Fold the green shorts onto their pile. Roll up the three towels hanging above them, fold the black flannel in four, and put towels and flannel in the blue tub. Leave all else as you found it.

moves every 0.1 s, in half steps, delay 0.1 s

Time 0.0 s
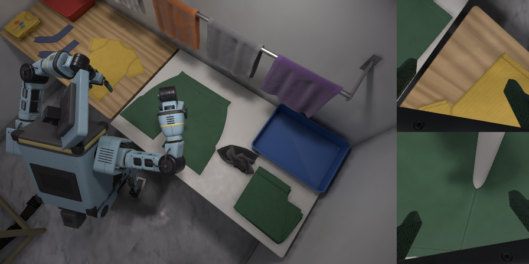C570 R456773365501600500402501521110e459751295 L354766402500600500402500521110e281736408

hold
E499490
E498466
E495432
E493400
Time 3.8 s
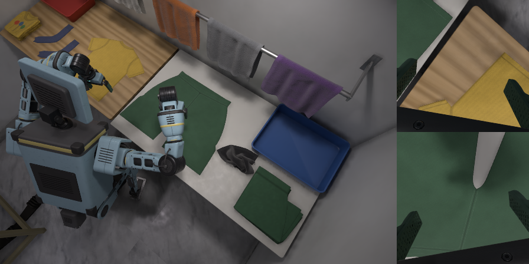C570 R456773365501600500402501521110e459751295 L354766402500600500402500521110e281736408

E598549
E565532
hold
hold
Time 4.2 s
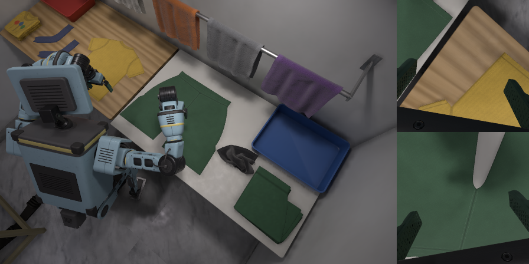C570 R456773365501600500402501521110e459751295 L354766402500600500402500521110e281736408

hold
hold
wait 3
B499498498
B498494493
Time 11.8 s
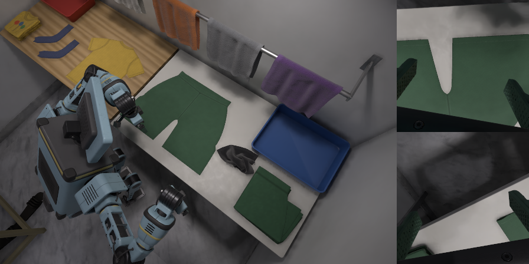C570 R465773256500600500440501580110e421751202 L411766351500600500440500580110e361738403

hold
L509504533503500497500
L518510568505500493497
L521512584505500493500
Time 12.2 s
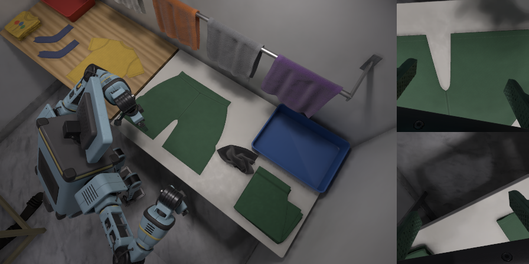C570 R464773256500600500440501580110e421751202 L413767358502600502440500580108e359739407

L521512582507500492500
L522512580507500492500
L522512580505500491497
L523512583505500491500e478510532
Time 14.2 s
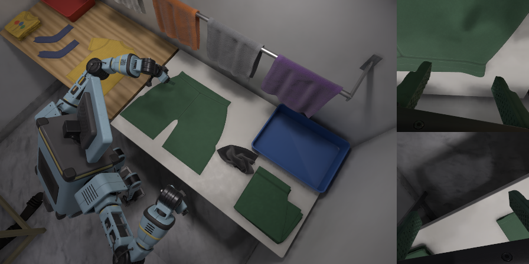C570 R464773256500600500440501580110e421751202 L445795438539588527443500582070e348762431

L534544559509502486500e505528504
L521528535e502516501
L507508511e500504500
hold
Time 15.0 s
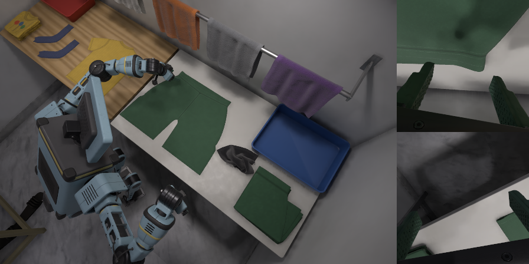C570 R464773256500600499440501580110e421751202 L450801446545584530444500583070e348766432

L500500500 E565550
E568552
E549538
hold
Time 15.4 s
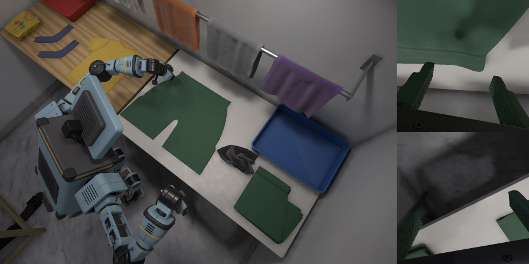C570 R464773256500600499440501580110e421751202 L450801446545584530444500583070e349766431

hold
hold
hold
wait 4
R499504502503502502500
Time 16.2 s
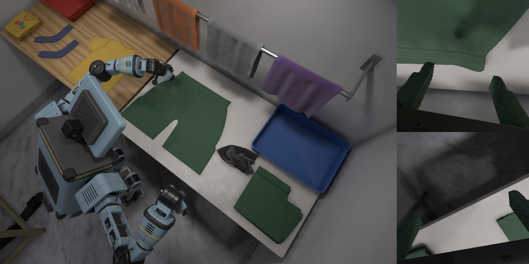C570 R464773256500600500440501580110e421751202 L450801446545584530444500583070e349766431

R498510506505502504500
R498516509508504506500
R497520513511506509500
R494524518514508511500
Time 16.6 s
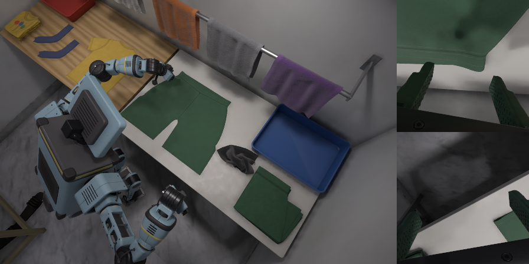C570 R464776258497600504442495581110e422753201 L450801446545584530444500583070e349766431

R493528522516508512500
R491532528518508516500
R489534534520510520500
R487534540521510521500
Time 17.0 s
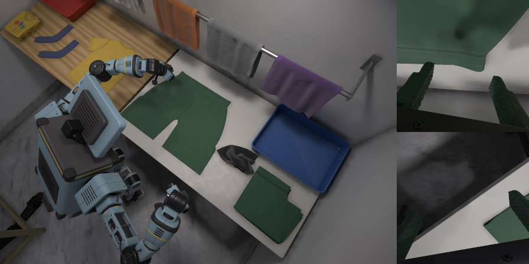C570 R462783264486597519450476583110e426765201 L450801446545584530444500583070e349766431

R482534547522510524500
R479532554522510527500
R475530562521508531500e524558518
R472526569522506534500e525558524
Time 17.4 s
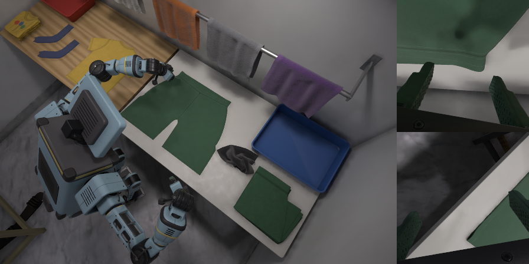C570 R459789274472589534461456581110e430776203 L450801446545584530444500583070e349766431

R473522575521504531500e530568536
R480522578518502529500e533572546
R488522584514500521500e536566558
R492520592511496516500e541560572
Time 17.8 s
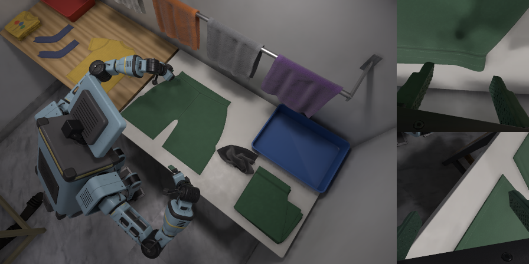C570 R454795290454575547475438574110e436790210 L450801446545584530444500583070e349766431

R488516601510494513500e542550580
R479510610510492510500e540540589
R468502617507488508500e540528599
R457494621504486505500e538514608
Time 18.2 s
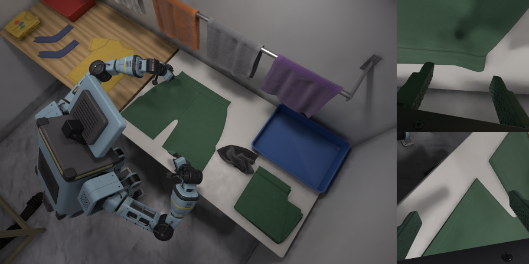C570 R451798313445567549477431568110e446801228 L450801446545584530444500583070e349766431

R446488623500484500500e535502612
R434482621500482497500e531490617
R424478615498482493500e524478620
R416478609496482489500e515468618
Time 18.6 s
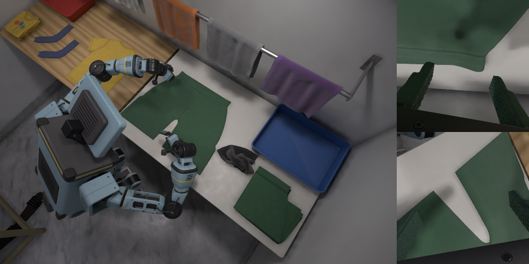C570 R439795339439567541468431565110e454802252 L450802446545584530444500583070e349766431

R411478603494482485500e507456616
R405482594493484482500e499448613
R401484586493486480500e491440607
R400488574493486477500e483436601
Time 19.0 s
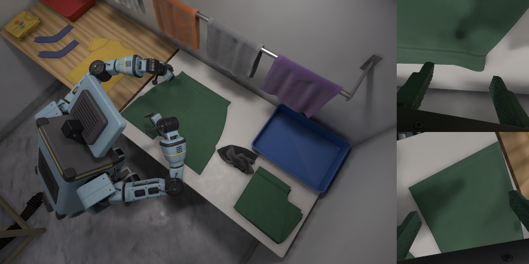C570 R417790363444578528450441564110e455789284 L450802446545584530444500583070e349766431

R403494564492486474500e475432594
R407502555494488472500e468432587
R415506545495490471500e462434579
R422510539495492471500e457436573
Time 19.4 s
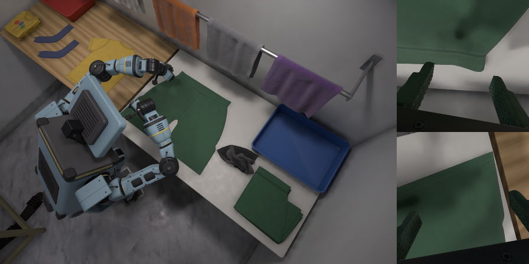C570 R399790375456588519435455561110e451778299 L450802446545584530444500583070e349766431

R427514532496494469500e454434563
R436518527496494469500e453440555
R447518523498494470500e452448549
R459520521499496472500e457454540
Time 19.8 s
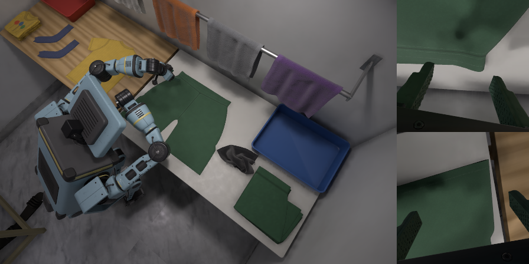C570 R383794383480597513423476559110e438762316 L450801446545584530444500583070e349766432

R471522518502496471500e457458533
R479520517504494472500e462458524
R486520515501494476500e462466524
R492514514501496478500e468474518
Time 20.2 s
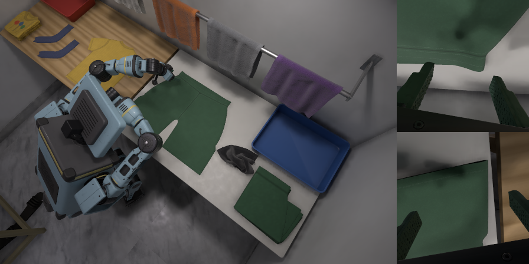C570 R378798386499599514418492556110e429753323 L450801446545584530444500583070e349766431

R494512511502496484500e473480515
R497508508501498488500
R498504503500498493500
R499502502501500496500
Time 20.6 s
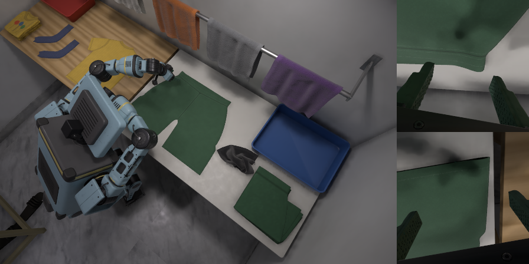C570 R377800388508599514416499555110e425750325 L450802446545584530444500583070e349766431

R500500500
hold
hold
hold
R500522500500500500487 L503518502
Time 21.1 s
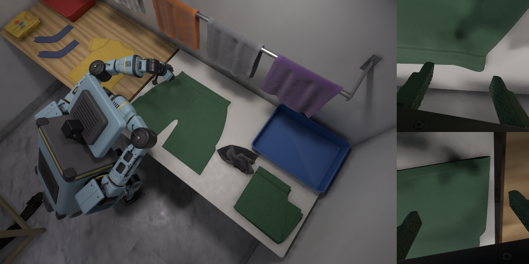C570 R377800388510598514416500555110e425750325 L450801446545584530444500583070e349766431

R500542500500502500473 L506534505501502498500
R500550500 L508544506
R498548499500502500476 L507542508
R497548500 L507542508
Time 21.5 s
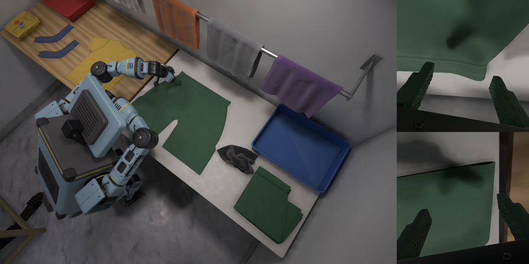C570 R377810388510598514417500556070e426754326 L451809447546584530445500583070e349770432

R500546500500502500500 L505540506
R500532500 L503528502
R498518499 L502516501
R500510500 L500510500
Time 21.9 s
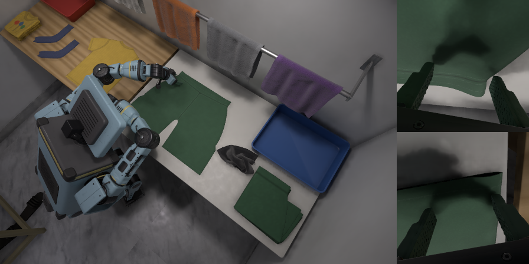C570 R377817388510598514418500557070e426758327 L452816448546584530445500583070e350774432

R500510500 L500510500
R500510500 L500510500
R500510500 L500510500
hold
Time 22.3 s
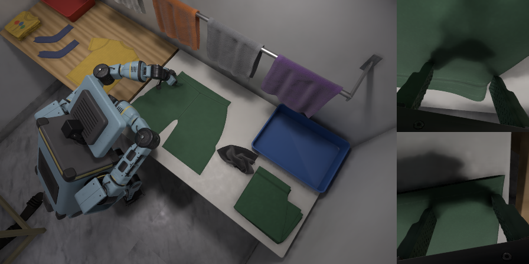C570 R377819388510598514418500557070e426759328 L452818448546584530445500583070e350775432

hold
R503506500499502502490 L502504497500500500490e501492498
R505506496499502502490 L505502494500500500490
R506506495502500501490 L505502494500500500490
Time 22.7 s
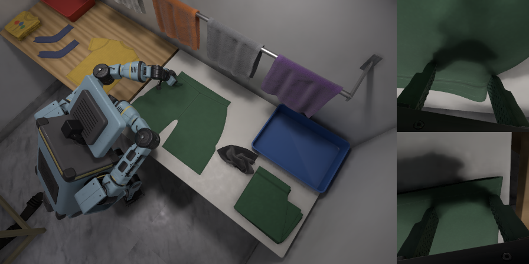C570 R378819388510599514418500557060e427759327 L452818447546583530445500583060e350774432

R506506495502500501490 L505502494500500500490
R506506495500500500491 L505502494499500502491
R509506495499500502490 L505502494499500502490
R509506495 L505502494
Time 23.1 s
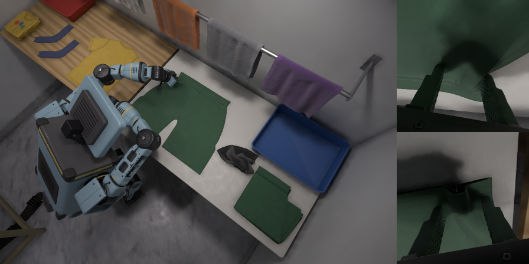C570 R379819387510598515418500557040e428759326 L453818446546584530445500583041e351774431

R506506495500500500492 L505502494500500500492
R506506495 L505502494
R506506495500500500494 L506502495500500500494
R509506495 L508502493
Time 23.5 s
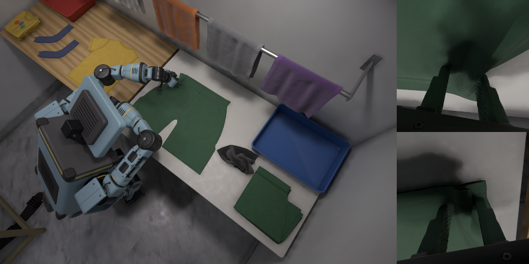C570 R380819386510598515418500557027e429759325 L454818444546584530445500583027e352774430

R509506495499500502492 L505502494500500500492
R509506495 L505502494
R506506495500500500493 L505502494500500500493
R506506495 L506502492
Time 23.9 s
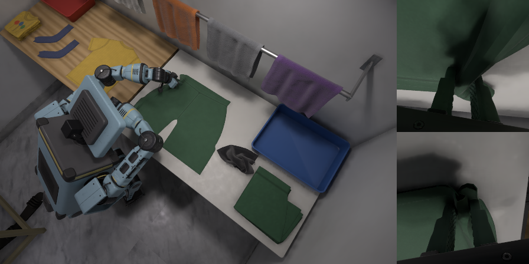C570 R382819385510598515418500557013e431759324 L455818443546584530445500583013e353774429

R509506495498500499494 L506502495500500500494
R510506493498500499494 L506502495500500500494
R510506493 L505504494
L505502494
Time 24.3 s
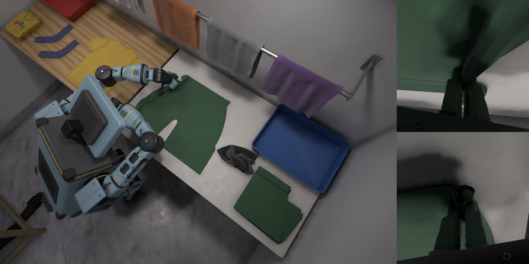C570 R383819384510598515418500557008e432759323 L456818442546584530445500583005e354774428

hold
hold
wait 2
R508488496 L503494500
R512468491 L504484498
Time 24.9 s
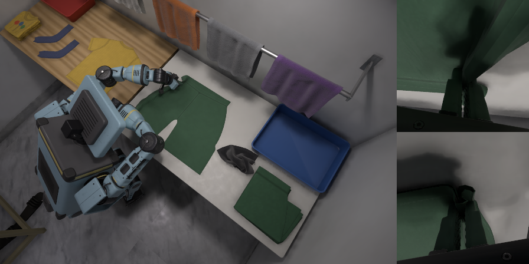C570 R383819384510598515418500557008e432759322 L456818441546584530445500583005e354774428

R512456491e506470482 L505478496
R512454491 L505476496
R512456491 L504476498
R512458491 L504478498
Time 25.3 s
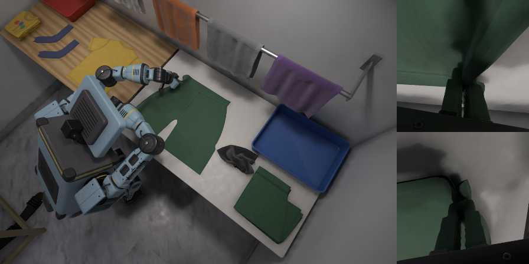C570 R386810382510598515418500557007e433754319 L457814440546584530445500583005e355772427

R512456491 L505478496
R512456491 L505480496
R518460486499500504500 L506480495500496500500
R530466480501502508500 L510482493500494500500
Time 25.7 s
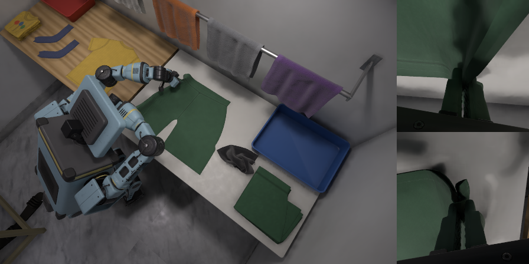C570 R388801380510598515418500557007e434750316 L458809440546584530445500583005e356770426

R535468477501502508500 L512482491500494500500
R535468477501502508500 L512484491500494500500
R533468477501502508500 L510484493500494500500
R533468477501502508500 L512484491500494500500
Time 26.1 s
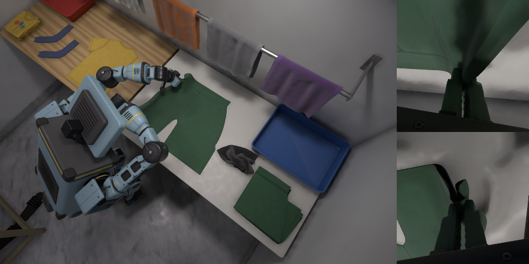C570 R395794375504599515419494558007e440749308 L460805438544584532441500581005e359768422

R533468477501502508500 L512482491501494498500
R534468478501500508500 L512482491501494498500
R534468478501500508500e516496462 L512484491500494500500
R533468477501502508500e515494461 L512484491500494500500
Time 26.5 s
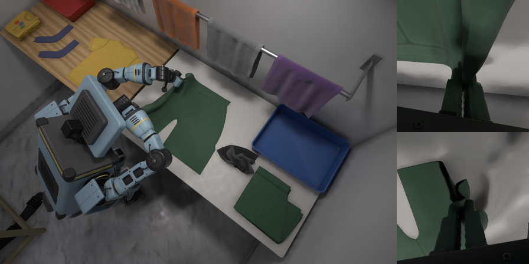C570 R402787370498599517420489558007e445750299 L463802436543583534437500578005e362766418

R533466477501502508500 L512484491500492500500
R531468479500502507500 L510484493
R521482486 L506490495502496501500
hold
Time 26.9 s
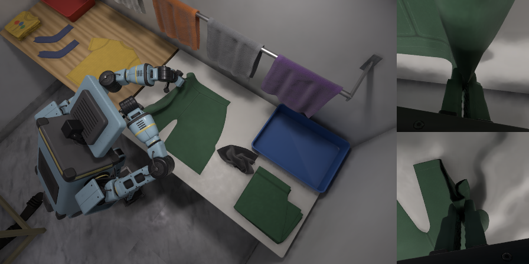C570 R409780365492598517421483559007e448749292 L465798434541584536434501575005e366765413

R499500502500500500500
hold
hold
hold
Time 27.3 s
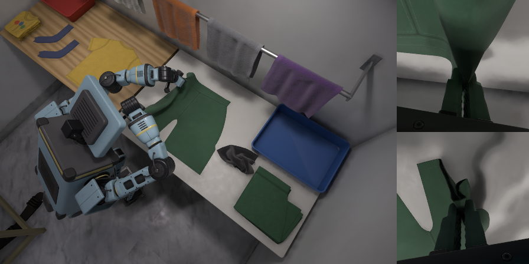C570 R410779365492598517421483559007e448749291 L465798434541584537433500574005e367764411

hold
hold
hold
hold
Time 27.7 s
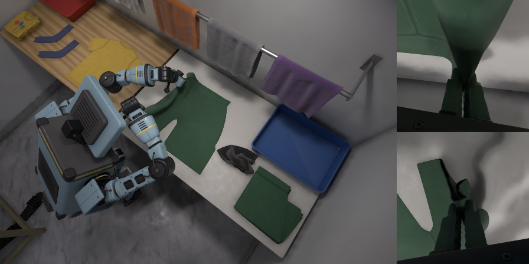C570 R410779365492598517421483559007e448749291 L466798434541584537433500574005e367764411

hold
hold
B500498500
B502494500
B503488500
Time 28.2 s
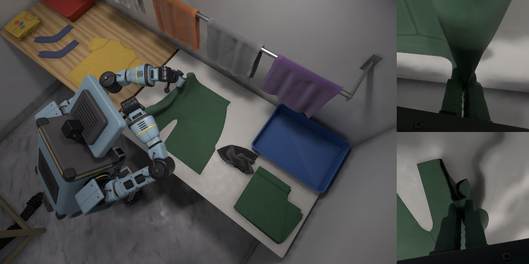C570 R410779365492598517421483559007e448749291 L466798434541584537433500574005e367764411

B505482500
R502500497502500501500 B506477499
B507472499
B508469499
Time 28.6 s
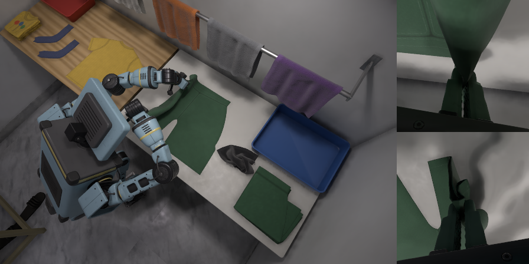C570 R416779360492598517421483559007e454749286 L471798429541584537433500574005e373764407

B509466500
B510465499
B510464499
B510465499
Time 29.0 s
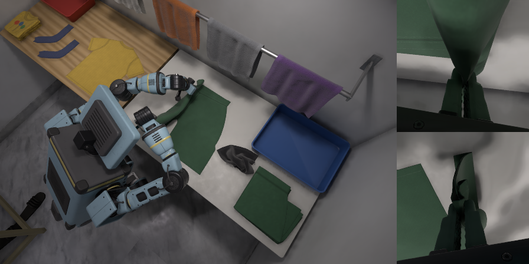C570 R428779350491598518421482559007e466749276 L483798420541584537433500575005e385764398

B509466500
B508468499
B507472499
B506477499
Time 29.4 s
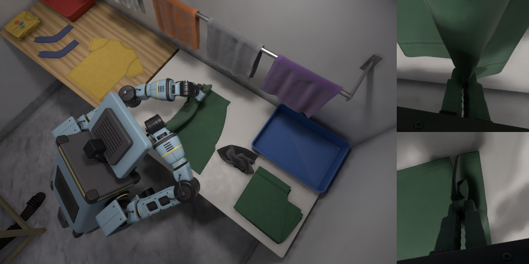C570 R440779341491598518422482560007e478749267 L496798410541584537434500575005e397764388

B505481500
B504487500
B502493500
hold
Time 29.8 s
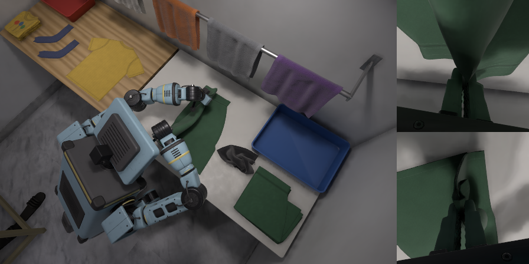C570 R447779335491598518422482560007e485749260 L504798404541584537434499575005e405764382

hold
hold
hold
hold
